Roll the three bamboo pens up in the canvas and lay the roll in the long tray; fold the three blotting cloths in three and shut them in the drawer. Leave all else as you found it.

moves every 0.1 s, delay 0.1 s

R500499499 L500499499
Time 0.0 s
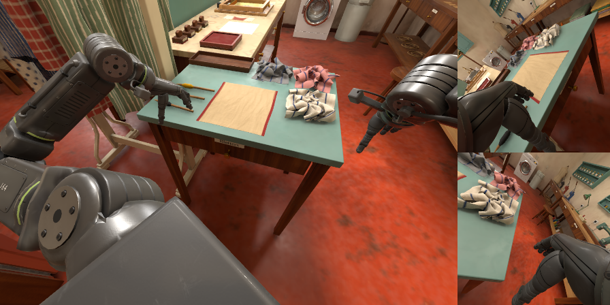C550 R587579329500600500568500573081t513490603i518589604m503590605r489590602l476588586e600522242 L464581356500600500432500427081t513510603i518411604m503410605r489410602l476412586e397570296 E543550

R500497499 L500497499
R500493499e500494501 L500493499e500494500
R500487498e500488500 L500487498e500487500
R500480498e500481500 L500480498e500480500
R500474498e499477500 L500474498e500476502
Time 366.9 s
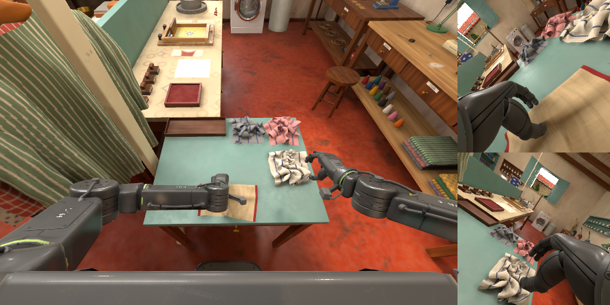C555 R568625323482594530500469595040t513513605i520565606m505566605r492534555l482533550e630563244 L498667324500600503497503400036t513483604i519436605m505434605r492466551l482466546e424603288 E500554

L497490503r500501504
L498493503501500500500m500498500
hold
L499499500
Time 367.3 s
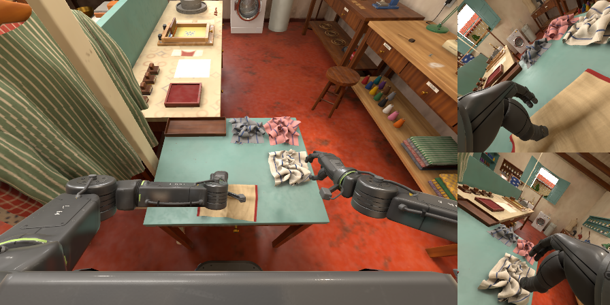C555 R568625323482594530500469595040t513513605i520565606m505566605r492534555l482533550e630563244 L497664326500600504497504400044t512489605i519433605m505432605r492467555l482467550e423601289 E500554

L499499499
hold
Li500499500m500499500
L500500499499500500500t500506500i500494500m500494500
L502500497498500500500t500512500i500488500m500488500
L503501497497500500500t500513500i500487500m500487500
L503501496496500500500
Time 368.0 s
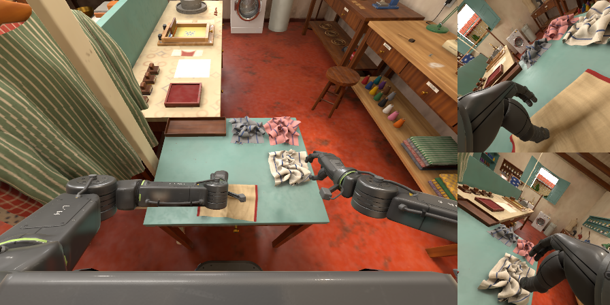C555 R568625323482594530500469595040t513513605i520565606m505566605r492534555l482533550e630563244 L497664326500600503497503400055t512494605i520427605m505427605r492467555l482467550e423601289 E500554

L502501497
Lm500499500
hold
hold
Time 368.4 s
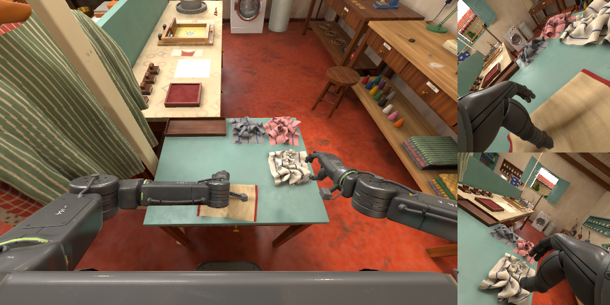C555 R568625323482594530500469595040t513513605i520565606m505566605r492534555l482533550e630563244 L498664325500600500497500400073t512503605i520418605m505418605r492467555l482467550e424601289 E500554

L499503498
L500507498
L500510498499500500500
L500511498
L500511498
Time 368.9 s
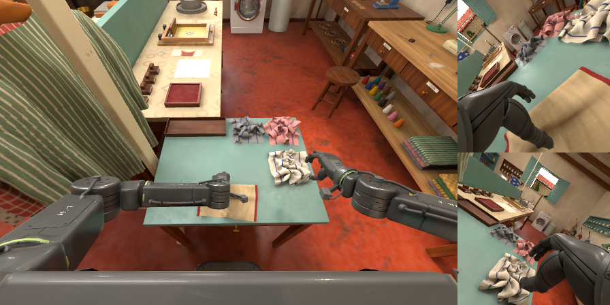C555 R568625323482594530500469595040t513513605i520565606m505566605r492534555l482533550e630563244 L498667324500600499497499400073t512503605i520418605m505418605r492467555l482467550e425602289 E500554

L500511497
L500510497
L499510498
hold
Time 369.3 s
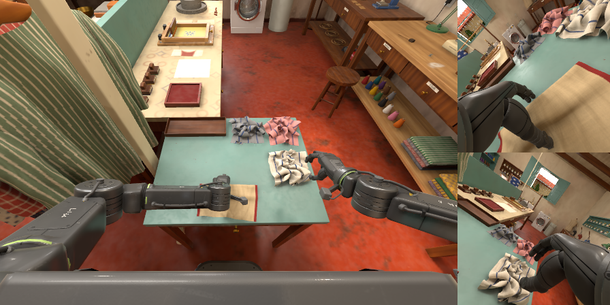C555 R568625323482594530500469595040t513513605i520565606m505566605r492534555l482533550e630563244 L499670324500600499497499400073t512503605i520418605m505418605r492467555l482467550e426603288 E500554

L499503499
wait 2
L500500499500500499500t500499500i500503500m500503500
L500501500i500501500m500501500
Lt500494501i500503501m500503500r500499499l501500499
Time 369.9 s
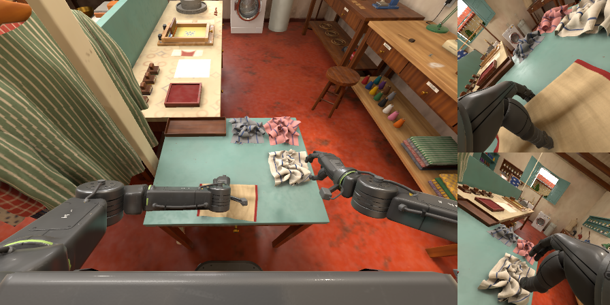C555 R568625323482594530500469595040t513513605i520565606m505566605r492534555l482533550e630563244 L499672324500600499497499400072t512503605i519419605m505419605r492467555l482467550e426604287 E500554

Lt500497500i500503500m500503500r500499500l501500500
Lr500500501
Lm500502500r500500501
Li500499500
Lt500497500i500502500m500503500r500500499
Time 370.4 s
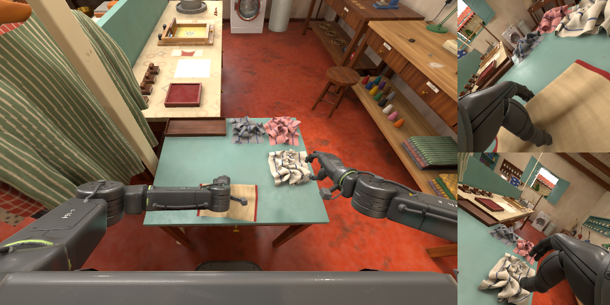C555 R568625323482594530500469595040t513513605i520565606m505566605r492534555l482533550e630563244 L499672324501600499497499400064t513499605i519423605m505423605r492466556l483467550e426604287 E500554

Lt500492500i500505500m500505499r500500497l500500498
hold
Lt500493500i500505500m500505500
Lt500494500i500505500m500505500r500500498l500500498
Lt500494500i500505500m500506500r500500498
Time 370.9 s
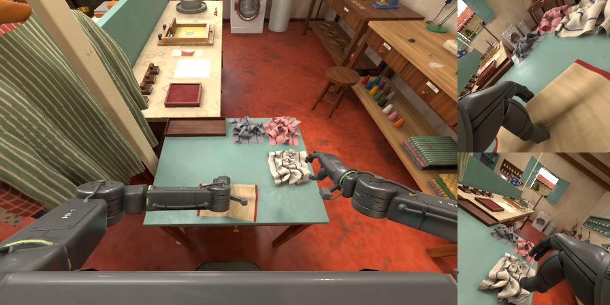C555 R568625323482594530500469595040t513513605i520565606m505566605r492534555l482533550e630563244 L499672324501600499497499400053t513493605i519427605m505427604r492466553l482467548e426604287 E500554

Lt500494499i500505500m500505500r500500498l501500498
Li500505500m500505500r500500498l501499498
Lt500495499m500506500r500500498
Ll500499499
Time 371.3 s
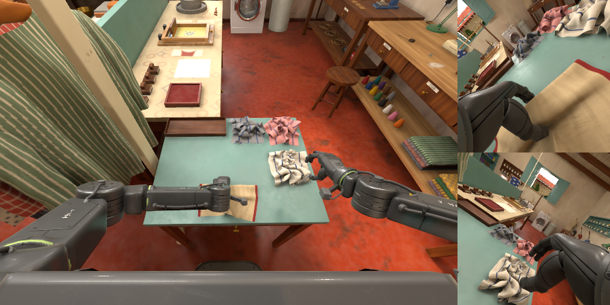C555 R568625323482594530500469595040t513513605i520565606m505566605r492534555l482533550e630563244 L499672324501600499497499400045t513489605i519433605m505431605r492466551l483467546e426604287 E500554

Lt500493499i500504499m500506499r499499499l499499499
Lt500491499i500505499m500507499
Lt500492499i500505499m500506499r499499499
Lt500492499i500504500m500506499r500499499l500500499
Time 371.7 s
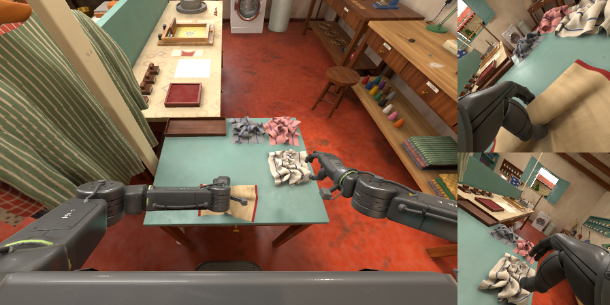C555 R568625323482594530500469595040t513513605i520565606m505566605r492534555l482533550e630563244 L499672324501600499497499400038t513486604i519437605m506435605r492466549l482465544e426604287 E500554

Li500504500m500506499
Lt500494500i500504500m500506499r500499499
Lt500495500i500504500m500505500r500499499
Lt500495500i500504500m500505500
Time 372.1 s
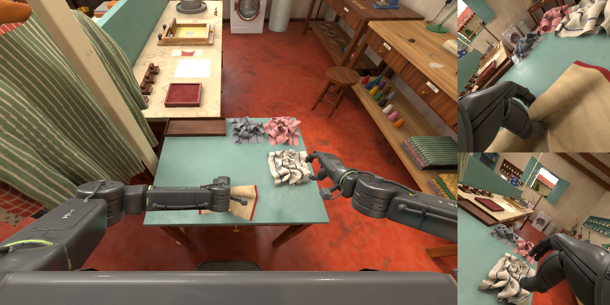C555 R568625323482594530500469595040t513513605i520565606m505566605r492534555l482533550e630563244 L499672324501600499497499400027t513480603i520441605m506440604r492465548l482465544e426604287 E500554

Lt500495499m500505499
Lt500496499i500504499m500505499
Lt500496499
Li500503500m499504500
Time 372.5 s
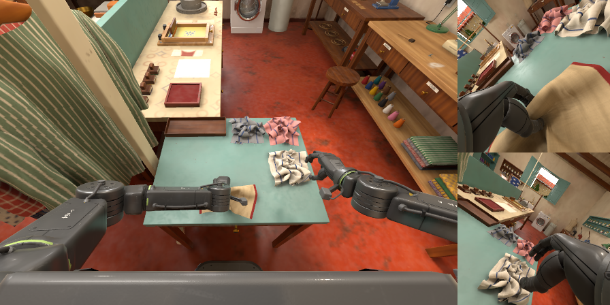C555 R568625323482594530500469595040t513513605i520565606m505566605r492534555l482533550e630563244 L499672324501600499497499400018t513475603i520445605m506445604r492464547l482465543e426604287 E500554

Lt501497500
Lt501496500i500502500m500504499
Li500503500m500504499
hold
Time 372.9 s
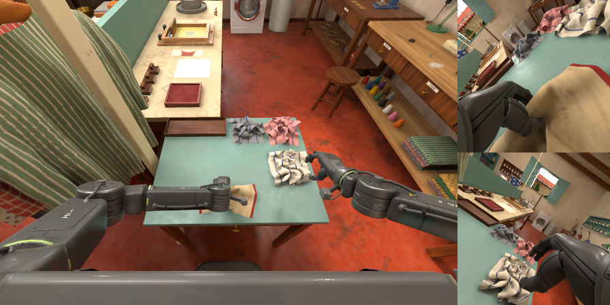C555 R568625323482594530500469595040t513513605i520565606m505566605r492534555l482533550e630563244 L499672324501600499497499400015t513474603i520447605m505446605r492464547l482465543e426604287 E500554

Lt500498500r500500501
Lt500499500i500502500r500501502l501500501
Lt500499500m500502500r500501503l501501502
Lt500499500i500501500r500501503l501501503
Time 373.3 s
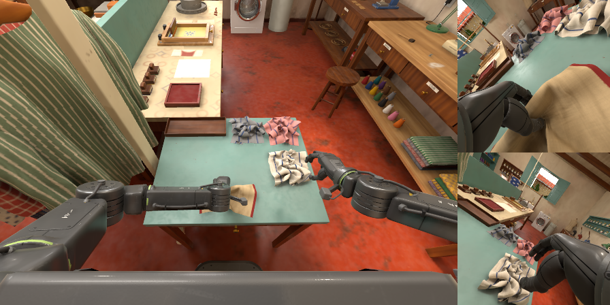C555 R568625323482594530500469595040t513513605i520565606m505566605r492534555l482533550e630563244 L499672324501600499497499400015t513475604i520448605m505448605r492464548l482465544e426604287 E500554

Lr500501503
Lt500499500l500500502
Lr500501502l500500502
hold
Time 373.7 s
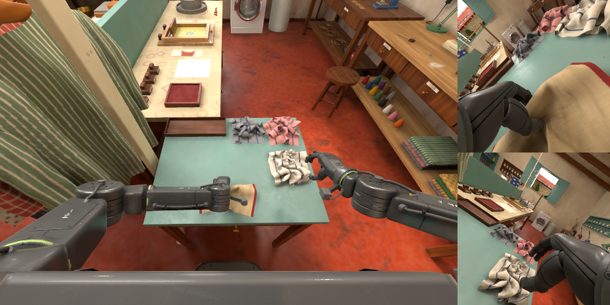C555 R568625323482594530500469595040t513513605i520565606m505566605r492534555l482533550e630563244 L499672324500600499497499400015t513476604i520448605m505448605r492466551l482466546e426604287 E500554

Lt500499500r500500502
hold
Ll500501501
hold
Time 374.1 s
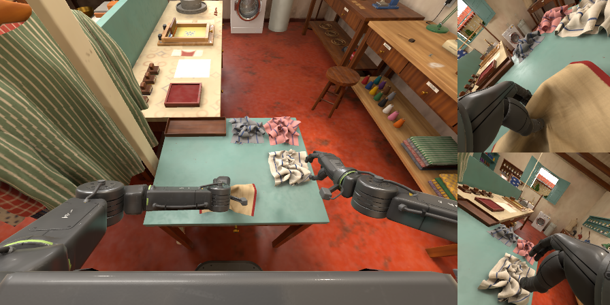C555 R568625323482594530500469595040t513513605i520565606m505566605r492534555l482533550e630563244 L499672324500600499497499400015t513476604i520448605m505448605r492466553l482466548e426604287 E500554

hold
Lr500500501
hold
hold
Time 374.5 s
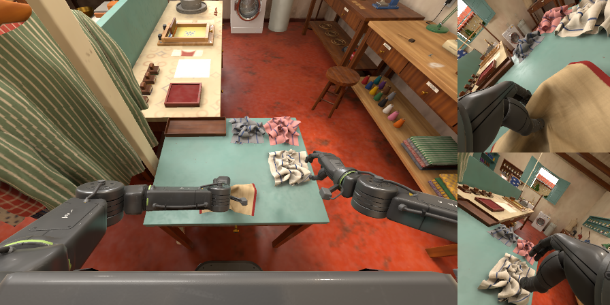C555 R568625323482594530500469595040t513513605i520565606m505566605r492534555l482533550e630563244 L499672324501600499497499400015t513476604i520448605m505448605r492466554l482467549e426604287 E500554

hold
hold
hold
hold
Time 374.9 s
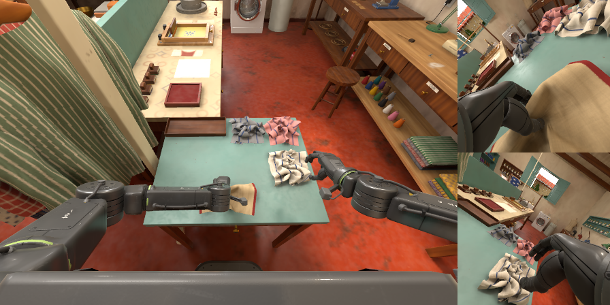C555 R568625323482594530500469595040t513513605i520565606m505566605r492534555l482533550e630563244 L499672324501600499497499400015t513476604i520449605m505448605r492466554l482467549e426604287 E500554

hold
hold
hold
hold
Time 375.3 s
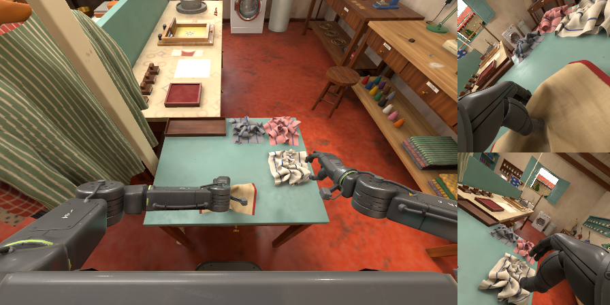C555 R568625323482594530500469595040t513513605i520565606m505566605r492534555l482533550e630563244 L499672324501600499497499400015t513476604i520449605m505448605r492466554l482467549e426604287 E500554

hold
hold
hold
hold
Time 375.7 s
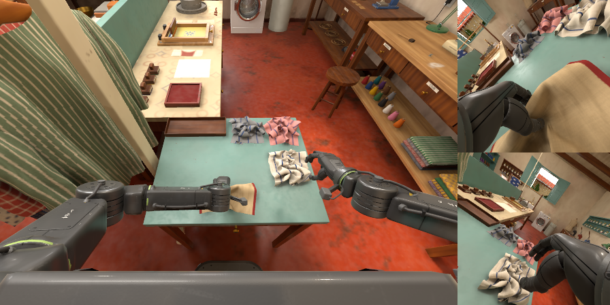C555 R568625323482594530500469595040t513513605i520565606m505566605r492534555l482533550e630563244 L499672324501600499497499400015t513476604i520449605m505448605r492466554l482467549e426604287 E500554

hold
hold
hold
hold
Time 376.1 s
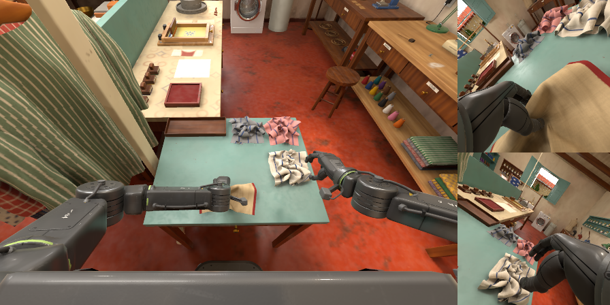C555 R568625323482594530500469595040t513513605i520565606m505566605r492534555l482533550e630563244 L499672324501600499497499400015t513476604i520449605m505448605r492466554l482467549e426604287 E500554

hold
hold
hold
hold
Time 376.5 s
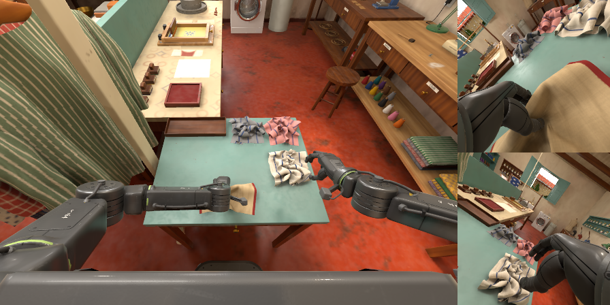C555 R568625323482594530500469595040t513513605i520565606m505566605r492534555l482533550e630563244 L499672324501600499497499400015t513476604i520449605m505448605r492466554l482467549e426604287 E500554

hold
hold
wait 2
Lt500495499i500503499m500503499r500500499
Lt501493498m500504499r500500498l501499498
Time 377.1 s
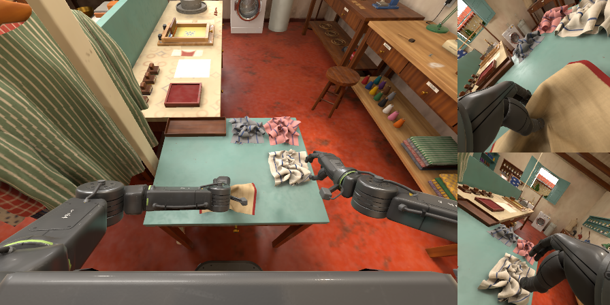C555 R568625323482594530500469595040t513513605i520565606m505566605r492534555l482533550e630563244 L499672324501600499497499400015t513476604i520449605m505448605r492466554l482467549e426604287 E500554

Li499503499
Li499503499m500504499r500500498
Lr500500498l500500498
Lr500500498
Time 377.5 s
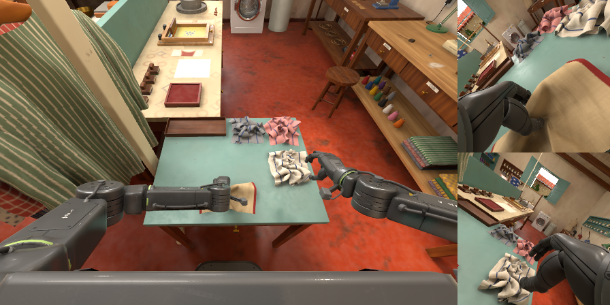C555 R568625323482594530500469595040t513513605i520565606m505566605r492534555l482533550e630563244 L499672324501600499497499400013t513475604i520449605m506449605r492466552l483467547e426604287 E500554

L499500499r500500498l500500498
Lr500500498
Lr500499498l500499499
Ll500499499
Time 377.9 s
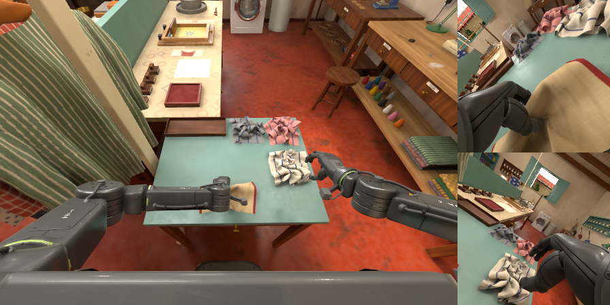C555 R568625324482594530500469595040t513513605i520565606m505566605r492534555l482533550e630563244 L499672324501600499497499400013t513475604i520450605m506449605r492466550l482467545e426604287 E500554

hold
hold
L499499499501500500500
L499498499
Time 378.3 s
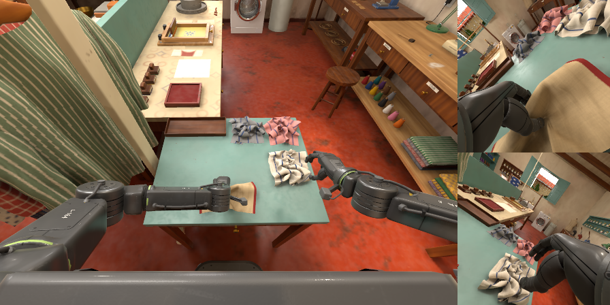C555 R568625324482594530500469595040t513513605i520565606m505566605r492534555l482533550e630563244 L499672324501600499497499400013t513475604i520450605m506449605r492465549l482466544e426604287 E500554

L499496499
L499494500
L499492500
L499492500e499495504
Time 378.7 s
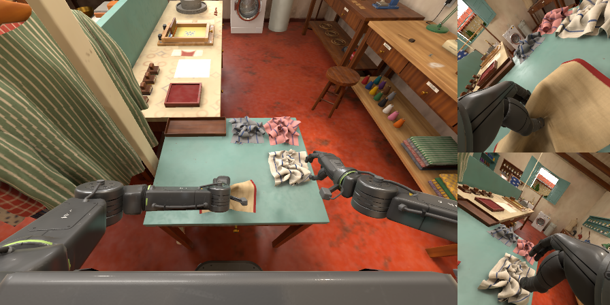C555 R568625323482594530500469595040t513513605i520565606m505566605r492534555l482533550e630563244 L499671324500600499497499400013t513475604i520450605m506449605r492465549l482466544e426604287 E500554

L499491499501500500500e499495504
L499491499
L499491500
L498491500
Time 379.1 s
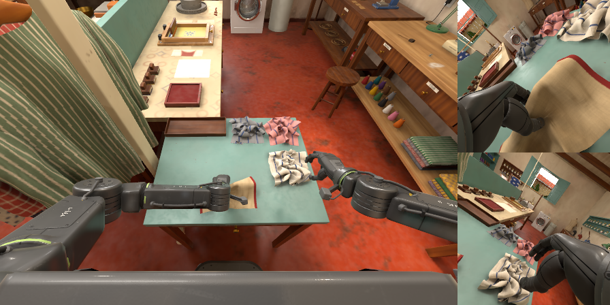C555 R568625323482594530500469595040t513513605i520565606m505566605r492534555l482533550e630563244 L499668324500600500497500400013t513475604i520450605m506449605r492465549l482466544e425603288 E500554

L498490501501500500500
L498490501
L498489502502500500500
L497488503
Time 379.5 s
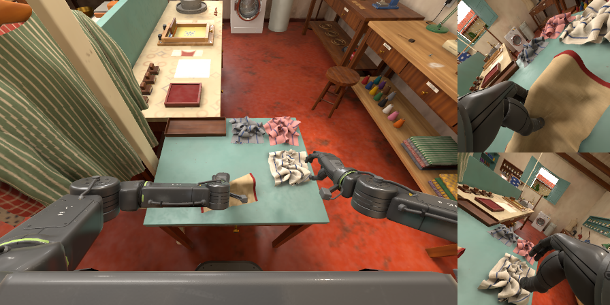C555 R568625323482594530500469595040t513513605i520565606m505566605r492534555l482533550e630563244 L498665325500600501497501400013t513475604i520450605m506449605r492465549l482466544e424602289 E500554

L497488504502500500500
L497488505
L497489504502500500500
L497490503
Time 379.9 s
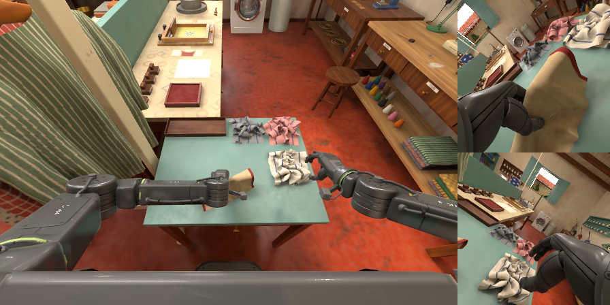C555 R568625323482594530500469595040t513513605i520565606m505566605r492534555l482533550e630563244 L498662326500600503497503400013t513475604i520450605m506449605r492465549l482466544e423600289 E500554

hold
hold
L499499500t500493499
hold
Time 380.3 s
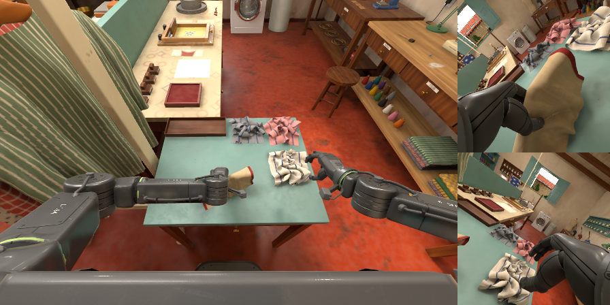C555 R568625323482594530500469595040t513513605i520565606m505566605r492534555l482533550e630563244 L497659327500600504497504400012t513475604i520450605m506450605r492465549l482466544e422600290 E500554

hold
Li500504499
Lt500493498m499504498
hold
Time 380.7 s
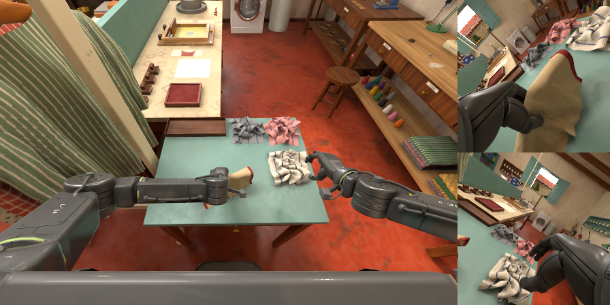C555 R568625323482594530500469595040t513513605i520565606m505566605r492534555l482533550e630563244 L497659327500600504497504400007t513470604i520452604m505452605r492465549l482466544e423600290 E500554

Lt500496499i499502500
Lm500502500
hold
Li500502499
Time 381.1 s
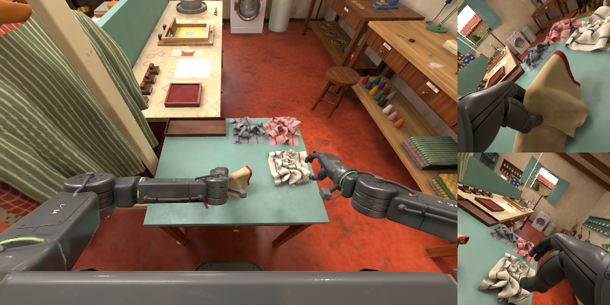C555 R568625323482594530500469595040t513513605i520565606m505566605r492534555l482533550e630563244 L497659327500600504497504400005t513469603i519452605m505452605r492465549l482466544e423600290 E500554

Lt500496499i500503499m500503499
hold
hold
hold
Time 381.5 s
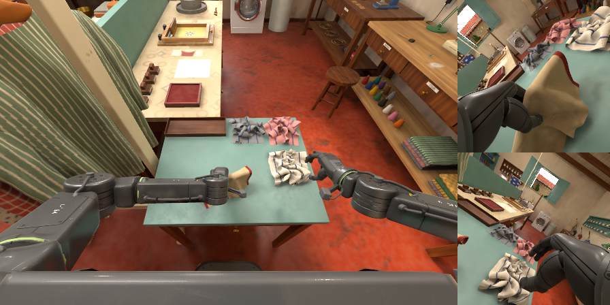C555 R568625323482594530500469595040t513513605i520565606m505566605r492534555l482533550e630563244 L497659327500600504497504400003t513469603i519453605m505454605r492465549l482466544e423600290 E500554

hold
hold
hold
hold
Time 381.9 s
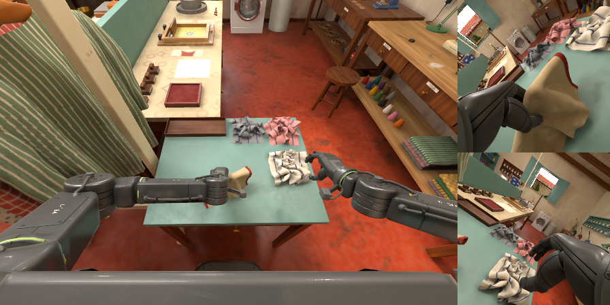C555 R568625323482594530500469595040t513513605i520565606m505566605r492534555l482533550e630563244 L497659327500600504497504400003t513469604i519453605m505454605r492465549l482466544e423600290 E500554

hold
hold
hold
hold
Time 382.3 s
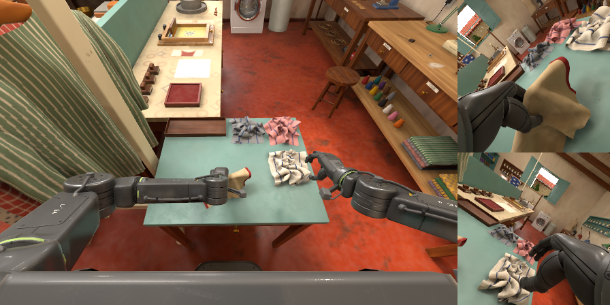C555 R568625323482594530500469595040t513513605i520565606m505566605r492534555l482533550e630563244 L497659327500600504497504400003t513469604i519453605m505454605r492465549l482466544e423600290 E500554

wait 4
L499501500
L499503501500501500500
L500505502499502500500
L500507504
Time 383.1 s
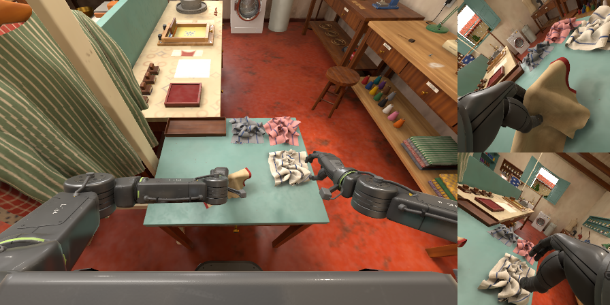C555 R568625323482594530500469595040t513513605i520565606m505566605r492534555l482533550e630563244 L497660328500600504496504400003t513469603i519453605m505454604r492465549l482466544e423600290 E500554

L500507504499502500500
L499508505499502500500m500502499
L499508504498503500500e501497504
L499508504498503500500
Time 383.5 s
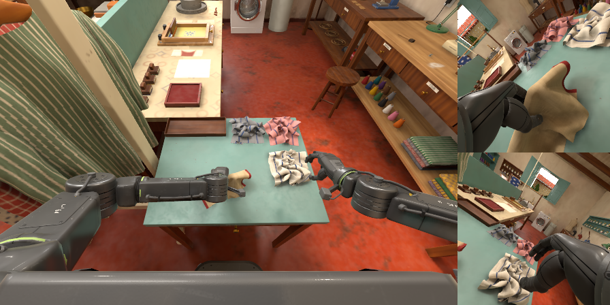C555 R568625323482594530500469595040t513513605i520565606m505566605r492534555l482533550e630563244 L497663329500600502493502400003t513469603i519453605m505454604r492465549l482466544e423600290 E500554

L499508504499503500500t500496499
L499508504499502500500
L499509504499502500500
L499509504t500496499
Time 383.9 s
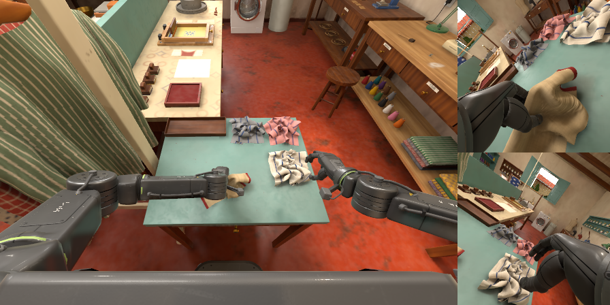C555 R568625323482594530500469595040t513513605i520565606m505566605r492534555l482533550e630562244 L497665331500600501490501400003t513469604i519453605m505454604r492465549l482466544e424599291 E500554

L499509504500502500500
L499508504500502499500
L499508504i500503500
L499508504500501499500
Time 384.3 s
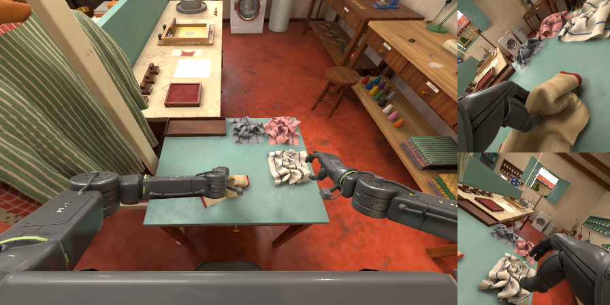C555 R568625323482594530500469595040t513513605i520565606m505566605r492534555l482533550e630562244 L497669332500600500488500401002t513469604i519453605m505455604r492465549l482466544e425600291 E500554

L499507503500501500500m500502500
L499506502t500494499
L499506501500501500500
Lt500493498i499503499m500503499
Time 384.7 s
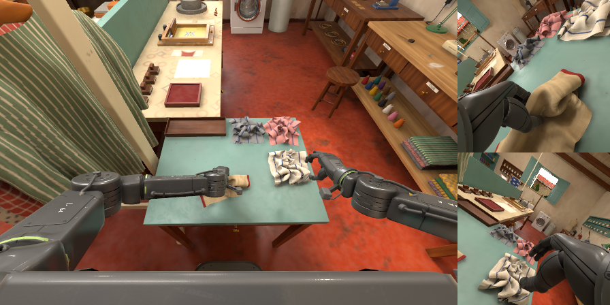C555 R568625324482594530500469595040t513513605i520565606m505566605r492534555l482533550e630563245 L497671334500600500487500401004t513471604i520454605m505454605r492465549l482466544e425600291 E500554

hold
hold
hold
Lt500490497m500504499
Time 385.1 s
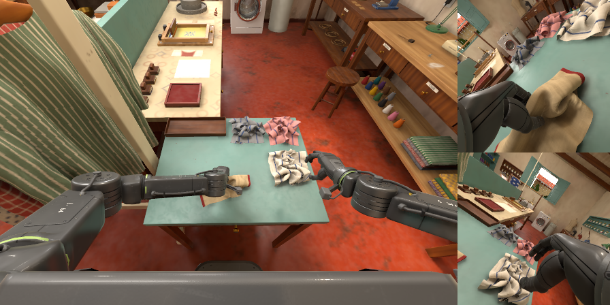C555 R568625324482594530500469595040t513513605i520565606m505566605r492534555l482533550e630563245 L498671335500600500486500401007t514473605i519455605m505453605r492465549l482466544e426600291 E500554

L499500500
hold
hold
hold
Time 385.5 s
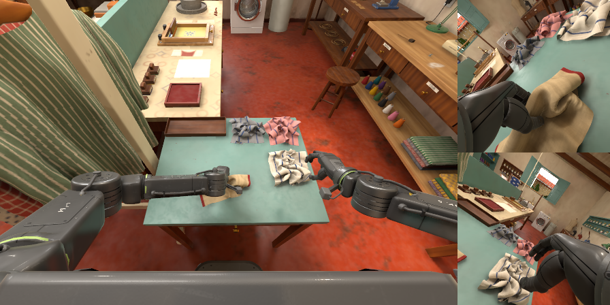C555 R568625324482594530500469595040t513513605i520565606m505566605r492534555l482533550e630563244 L498671334500600499486499401006t513473605i519454605m506454605r492465549l482466544e426600291 E500554

hold
L499499499
hold
L499500499
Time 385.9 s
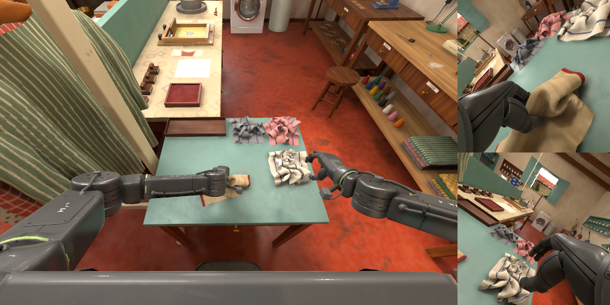C555 R568625324482594530500469595040t513513605i520565606m505566605r492534555l482533550e630563244 L498670334500600500486500401005t513471604i519455605m506453605r492465549l482466544e426600291 E500554

hold
L499499499
hold
hold
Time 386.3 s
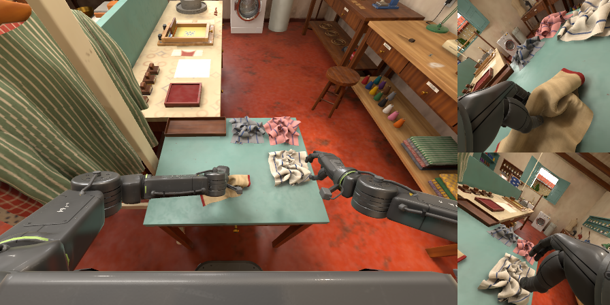C555 R568625323482594530500469595040t513513605i520565606m505566605r492534555l482533550e630563244 L498670334500600500487500401004t513471604i519455605m506453605r492465549l482466544e425600291 E500554

hold
hold
Lt500494498i500501499m499503498
Lt499499500i500496500m499497500r500500502l500500502
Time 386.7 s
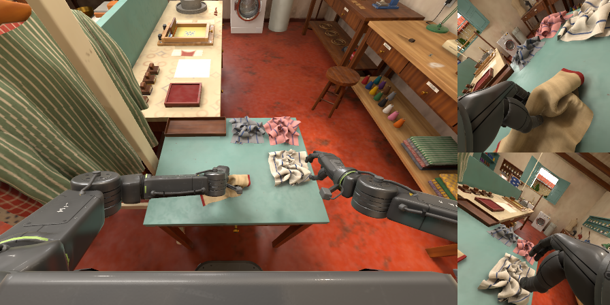C555 R568625323482594530500469595040t513513605i520565606m505566605r492534555l482533550e630562244 L498670334500600500487500401004t513471604i519455605m506454605r492465549l482466544e425600291 E500554

Lt499505500i501491500m500492500r500501503l500501503
Lt499507501i500491501m500491501l500501505
Li500493500m500493500
Li500497500m500497500r500500502l501501503
